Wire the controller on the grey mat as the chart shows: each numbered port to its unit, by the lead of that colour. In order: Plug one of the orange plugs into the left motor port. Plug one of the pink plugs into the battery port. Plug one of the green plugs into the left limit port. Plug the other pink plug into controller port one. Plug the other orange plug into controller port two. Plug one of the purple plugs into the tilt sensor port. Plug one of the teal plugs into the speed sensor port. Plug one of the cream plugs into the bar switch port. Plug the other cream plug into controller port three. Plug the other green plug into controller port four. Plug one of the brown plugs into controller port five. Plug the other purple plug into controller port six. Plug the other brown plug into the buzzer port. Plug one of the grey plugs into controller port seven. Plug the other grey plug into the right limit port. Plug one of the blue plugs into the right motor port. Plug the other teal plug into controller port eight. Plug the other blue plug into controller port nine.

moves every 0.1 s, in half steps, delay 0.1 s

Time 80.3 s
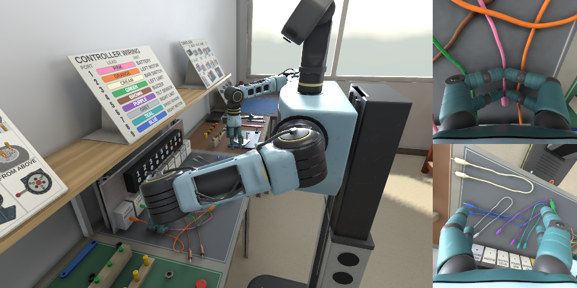C526 R516621504500600500511500401112t519434631i519566631m481566631r481434631e587557530 L445666412494600502467500406000t519505611i519493611m481491610r481509609e473577347

hold
Lt500495496i500507495
Li500507494m500505497r500495497
Li500508494m500506497r500494497
Lt500494495i500509493m500507496r500494496
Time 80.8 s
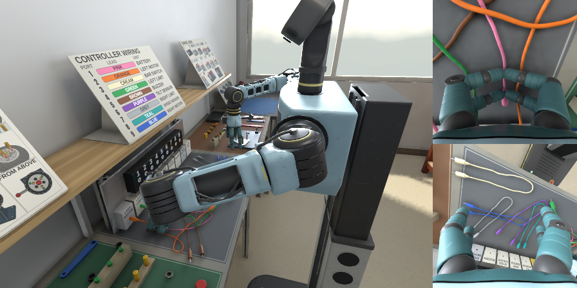C526 R516621504500600500511500401112t519434631i519566631m481566631r481434631e587557530 L445666412494600502467500406000t519506611i519493611m481492608r481508609e473577347

Lr500493496
Lt500493495i500510493m500508495r500492495
Lt500493494i500510492r500492494
Li500511492m500509494r500491494
Lt500492494i500511491m500509493r500490493
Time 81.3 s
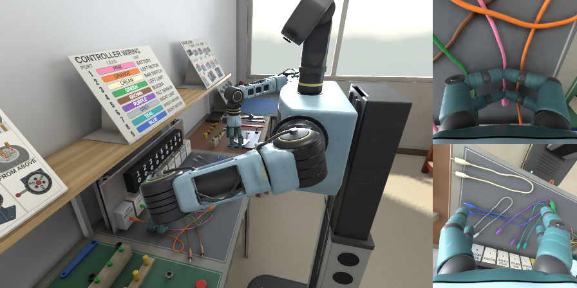C526 R516621504500600500511500401112t519434631i519566631m481566631r481434631e587557530 L445666412494600502467500406000t519505610i519493610m481493609r481508609e473577347

L502498499i500512491m500510493
L502486499t500492493i500512490m500510492r500489492
L502468499501500498500t500491493i500513490m500511492
L505440496i500513489m500511491r500489491
L512418497509498495500t500494495i500509493m500508495r500492495
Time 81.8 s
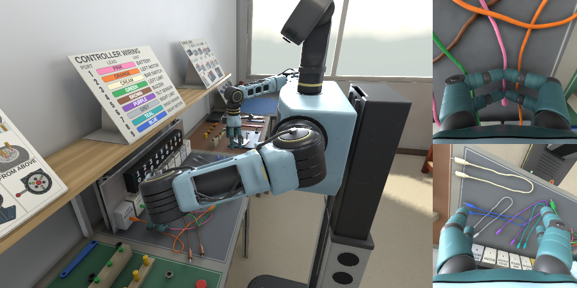C526 R516621504500600500511500401112t519434631i519566631m481566631r481434631e587557530 L445663412494600502467500406000t519505610i519493610m481492609r481508609e473576346

L530406497531498487500t500493495i500510492m500508494r500492494
L546404501558498479500t500492494i500512491m500510493r500490493e520478384
L555410511579498472500t500491493i500513489m500511491r500489491e536498368
L555418523593498468500t500490492i500514488m500513490r500487490e547518378
L547426545598498465500t500490491i500516486m500514488r500486488e548538409
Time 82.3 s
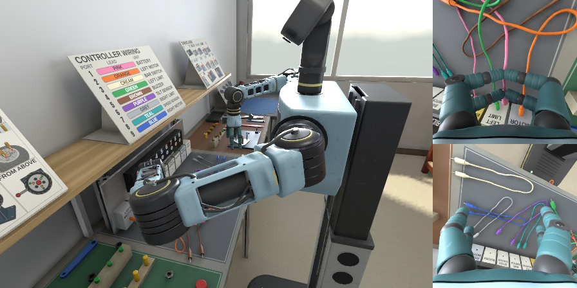C526 R516621504500600500511500401112t519434631i519566631m481566631r481434631e588557530 L452646414505595532470532410000t519505610i519493610m481494608r481506608e475571330

L535434561598498465500t500489490i500517485m500513489r500488489
L516442568593498468500
L497450568583498471500
L472460560565498479500
L448470551545498484500
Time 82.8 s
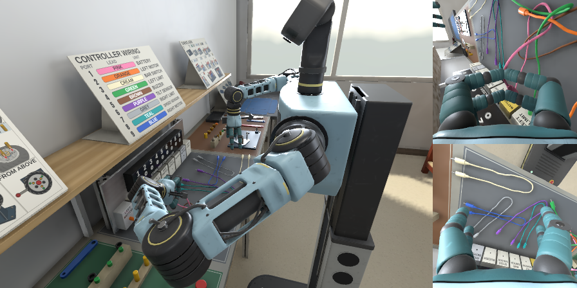C526 R516620504500600500511500401112t519434631i519566631m481566631r481434631e587558530 L458633427523556580483583446000t519505610i519494610m481495607r481505607e483581319

L427482542
L420492534513500496500
L428498525
L446498516502500499500
L469498509
